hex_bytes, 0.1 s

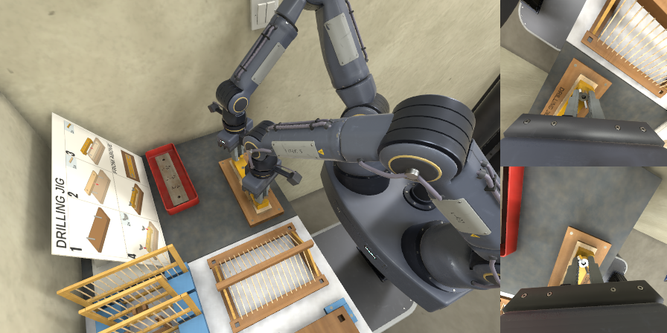R -51 655 573, 0 100 1, 61 -1 79, 17. L 21 654 418, 0 100 0, -61 0 -79, 17. Base. Camera 1530, -1 78 62, 100 2 0

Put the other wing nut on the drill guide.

8037FD815800800800FFF801806812800800800FFF800800800
